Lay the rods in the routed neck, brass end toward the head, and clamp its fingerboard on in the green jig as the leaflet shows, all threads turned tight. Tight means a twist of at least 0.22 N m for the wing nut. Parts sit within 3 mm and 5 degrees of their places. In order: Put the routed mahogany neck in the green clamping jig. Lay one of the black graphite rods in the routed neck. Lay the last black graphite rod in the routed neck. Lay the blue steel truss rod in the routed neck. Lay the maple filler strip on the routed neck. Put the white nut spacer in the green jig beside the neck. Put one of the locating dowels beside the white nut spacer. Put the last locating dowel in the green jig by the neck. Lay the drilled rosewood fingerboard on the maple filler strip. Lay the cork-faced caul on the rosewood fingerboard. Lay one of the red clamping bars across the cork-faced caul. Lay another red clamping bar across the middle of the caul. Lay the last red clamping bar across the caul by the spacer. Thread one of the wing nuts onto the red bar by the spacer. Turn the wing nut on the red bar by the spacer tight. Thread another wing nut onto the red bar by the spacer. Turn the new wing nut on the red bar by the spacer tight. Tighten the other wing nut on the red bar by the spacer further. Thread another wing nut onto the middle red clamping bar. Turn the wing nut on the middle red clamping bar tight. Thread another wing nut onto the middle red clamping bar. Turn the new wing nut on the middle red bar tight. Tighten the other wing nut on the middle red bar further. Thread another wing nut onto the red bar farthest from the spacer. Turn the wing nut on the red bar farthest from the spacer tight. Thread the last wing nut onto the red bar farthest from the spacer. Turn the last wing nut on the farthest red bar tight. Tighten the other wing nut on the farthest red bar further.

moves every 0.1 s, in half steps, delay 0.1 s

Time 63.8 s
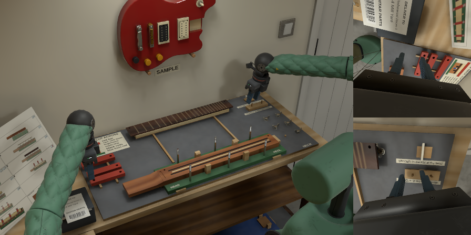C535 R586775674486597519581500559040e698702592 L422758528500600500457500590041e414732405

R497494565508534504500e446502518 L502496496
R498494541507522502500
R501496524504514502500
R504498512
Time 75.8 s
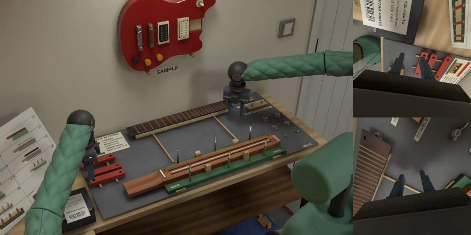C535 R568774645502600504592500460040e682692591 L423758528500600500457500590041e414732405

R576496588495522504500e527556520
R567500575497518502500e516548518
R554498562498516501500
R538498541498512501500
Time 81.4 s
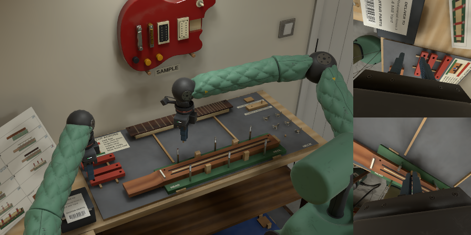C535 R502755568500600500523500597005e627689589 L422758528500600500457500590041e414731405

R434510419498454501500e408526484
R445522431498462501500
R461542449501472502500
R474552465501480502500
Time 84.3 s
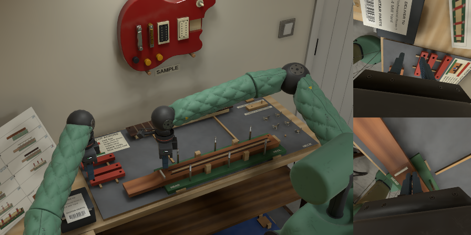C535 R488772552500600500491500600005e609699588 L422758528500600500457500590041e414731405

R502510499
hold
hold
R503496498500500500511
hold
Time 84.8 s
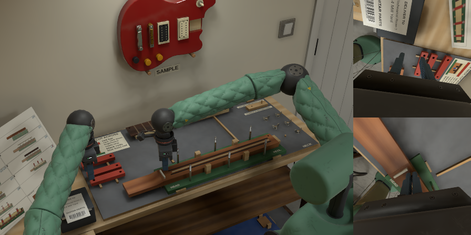C535 R488774552500600500491500600005e608700588 L422758528500600500457500590041e414731405

hold
hold
R503496500
R503490500
R503482500
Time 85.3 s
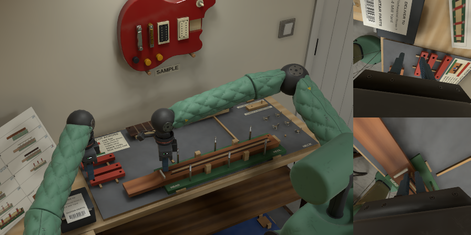C535 R488773552500600500491500600016e608700588 L422758528500600500457500590041e414731405

R502470499
R504460499
R512450506501502502500e502482493
R520444517501504502500
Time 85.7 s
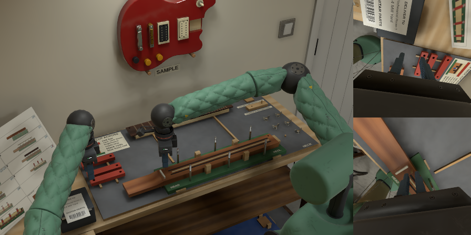C535 R488766552500600500491500600016e610696587 L422758528500600500457500590041e414731405

R535454534500508500500
R549470548500512500500
R566484568500516500500
R579494581500518500500
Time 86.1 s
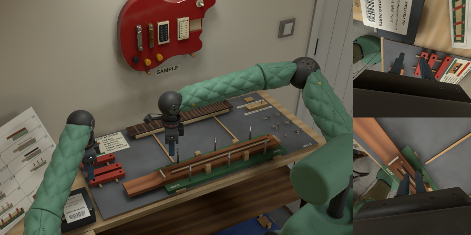C535 R497759562500600500499500600016e621694589 L422758528500600500457500590041e414731405

R587500589500520500500e582510526
R590508590500522500524e582512523
R594524595500522500500e584524525
R594546595499522498500e579538525
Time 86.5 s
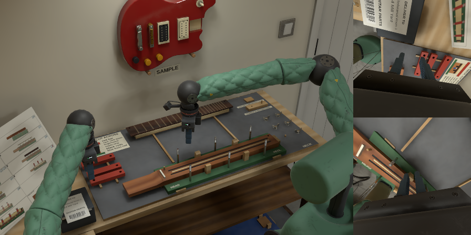C535 R515762581499600500514500599022e641695595 L422758528500600500457500590041e414731405

R592556596500522500500e575544523
R591554594500522500500e574542519
R592536596502522499500e575534513
R592516596502522499500e570526507
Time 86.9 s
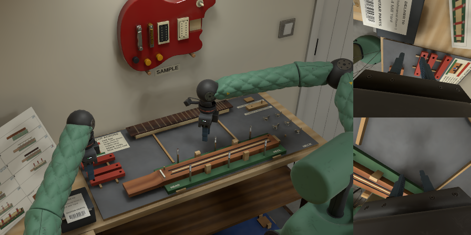C535 R533773601500600500529500596040e660702598 L422758528500600500457500590041e414731405

R591502594500522500500e570520503
R593500593500522500500
R593496597500522500500
R591498594502522499500
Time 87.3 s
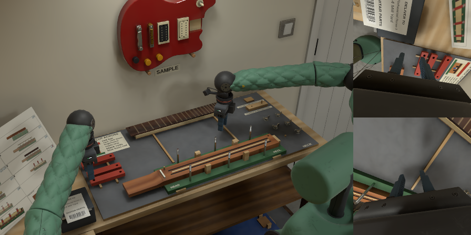C535 R551773621499600500544501590040e676705598 L422758528500600500457500590041e414732405

R593498597502522499500e552518496
R591498594500522500500e546514495
R591496594500522500500e542518496
R594496595502522499500e533518498
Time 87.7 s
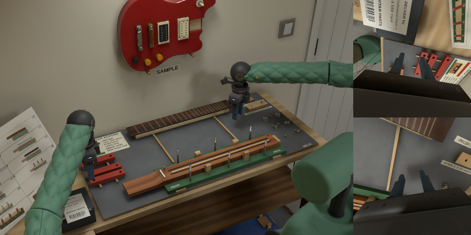C535 R570773641500600500558501582040e689708596 L422758528500600500457500590041e414731405

R594498595502522499500e530520497
R590496593500522500500e526520498
R586498588500520500500e517518500
R580498583502518499500e513518500
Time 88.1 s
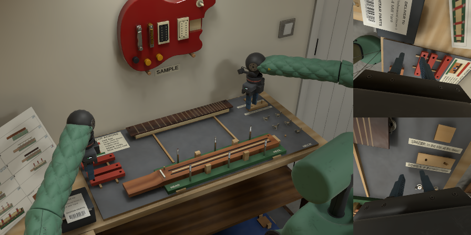C535 R588774660500600499569501572040e697711595 L422758528500600500457500590041e414732405

R565498566502516499500e502514503
R551496551502512499500e495508504
R535498534500508500500
R522498519501504502500
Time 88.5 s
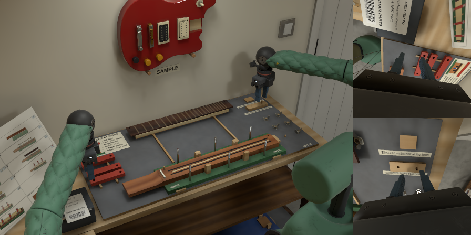C535 R599773672500600500576500565040e700713594 L422758528500600500457500590041e414732404

R512498509
hold
hold
hold
hold
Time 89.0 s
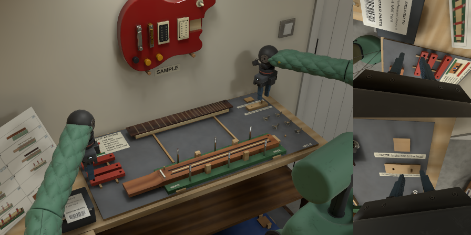C535 R600774673500600500576500565040e700713594 L422758528500600500457500590041e414732405

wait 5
R502506499500500500476
R503514498
R503518498
R503518498
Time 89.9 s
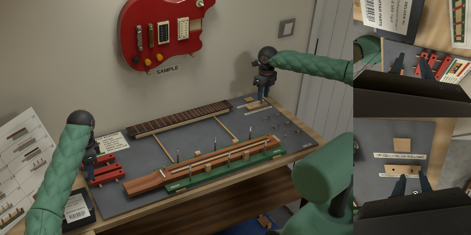C535 R600776673500600500576500565016e701714594 L422758528500600500457500590041e414732405

R502516499
R502516499
hold
R503502498500502500484
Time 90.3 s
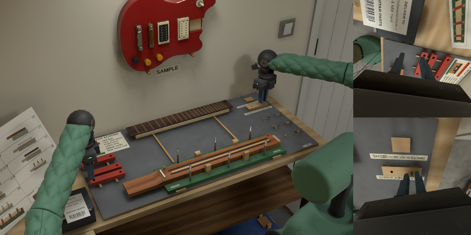C535 R600780673500600500576500565016e701715595 L422758528500600500457500590041e414732404

hold
R502498499500500500500
hold
R503496500
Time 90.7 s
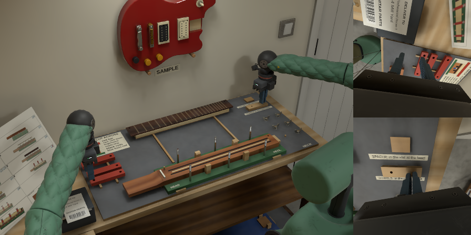C535 R600780673500600500576500564005e700715595 L422758528500600500457500590041e414732405

R503490500
R502480499
R502474499
R503474498
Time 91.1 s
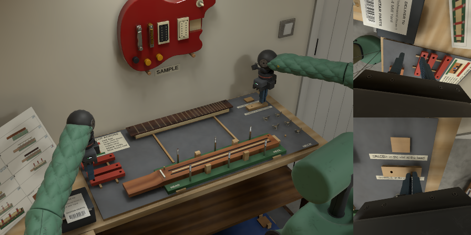C535 R600778673500600500576500565005e700715595 L422758528500600500457500590041e414732405

R503484490500498500500
R501492482500496500500
R500496463500492500500
R498494444500488500500
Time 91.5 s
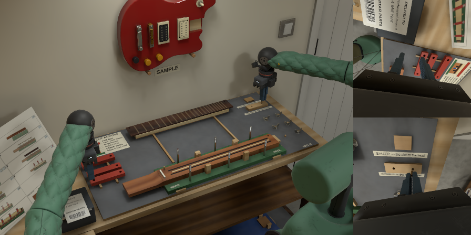C535 R600775671500600500575500566005e702714594 L422758528500600500457500590041e414732405

R496492418500484500500e520492490
R494490399500480500500
R494488382498476501500
R492492373498472501500
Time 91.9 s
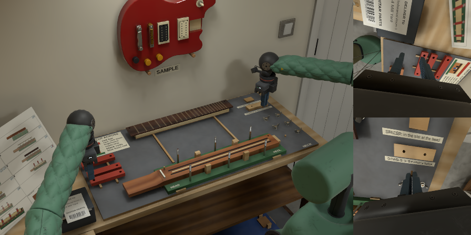C535 R598774653500600501566499575005e710712590 L422758528500600500457500590041e414732404

R491486369498472501500e525494486
R491480372497474500500e518486487
R491470372497474500500
R493468378497474500500
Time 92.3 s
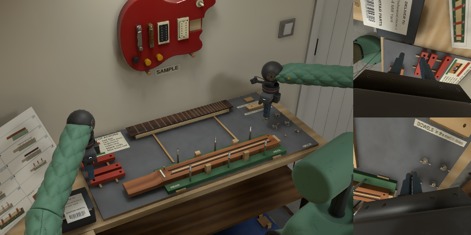C535 R596771627500600501551500586005e717710586 L422758528500600500457500590041e414732405

R494474392498476501500
R493486408500480500500e500490497
R496494435499486498500
R498496454497490500500
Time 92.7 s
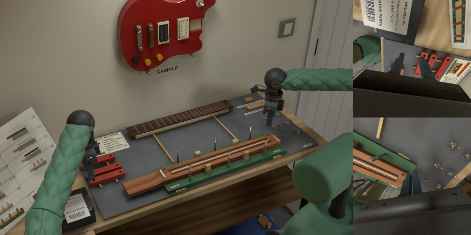C535 R595767606500600501537499593005e719708584 L422758528500600500457500590041e414732405

R501502474
R502504489
R503504498
R502504499
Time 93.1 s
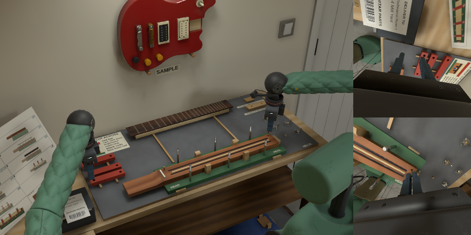C535 R594768602500600500534500594005e720708584 L422758528500600500457500590041e414732405

hold
R503500498
hold
hold
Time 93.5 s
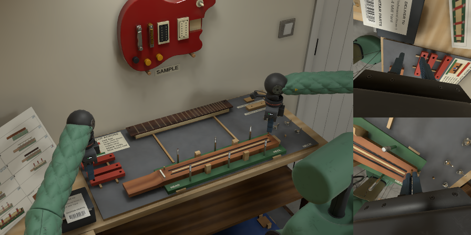C535 R594768602500600500534500594005e720709584 L422758528500600500457500590041e414732405

hold
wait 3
R503504500
R501510502
R502514499
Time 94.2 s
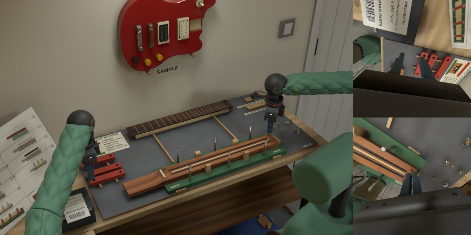C535 R594770602500600499534500594005e720709584 L422758528500600500457500590041e414732405

R502512499
R504514499
R503520500
R503520500
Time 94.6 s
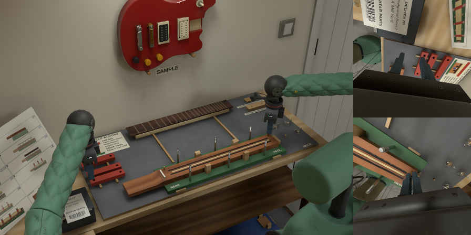C535 R594772602500600500534500594005e720711585 L422758527500600500457500590041e414732405

hold
hold
R502500499503500500500
hold
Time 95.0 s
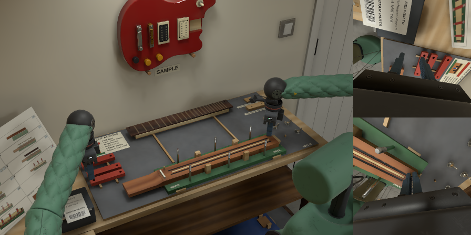C535 R594773602500600500534500594005e719711585 L422758528500600500457500590041e414732405

hold
R503500500498500501511 L502492499
R503498500 L502488499
R503492500 L504486499
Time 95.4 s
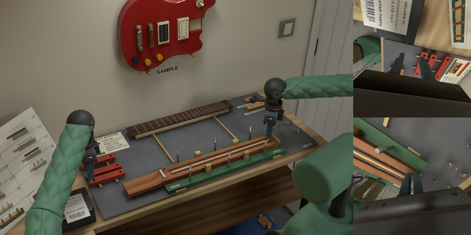C535 R594774602500600500534500594016e719711585 L422757528500600500457500590041e414732405

R503482498 L506486501
R502476499 L507490510
R501476502e487488502 L511494524
R495484514500494500500e480490507 L518498544
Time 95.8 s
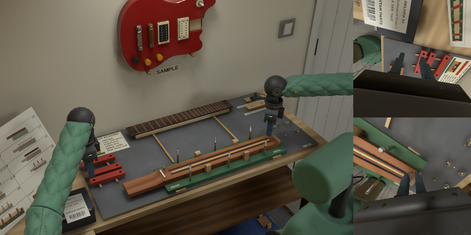C535 R594770602500600500534500594016e719709585 L423756530500600500457500590041e413731408

R486492528500490500540e471496514 L525500564500500500539
R472500549500482500540e455500524 L534512585
R459502566501476502540e442502529 L539522601
R448502584501470502540e426504535 L541528612
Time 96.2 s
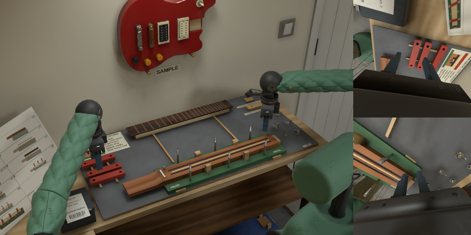C535 R588770611500600499522501597048e713708588 L429759546500600499457501590079e414727423

R440502600503464500532e414508539 L545526616
R435500609502460499500e406510541 L546522618
R433500613500458500500e396514541 L547516619
R431498615501458502500e393516538 L547512619
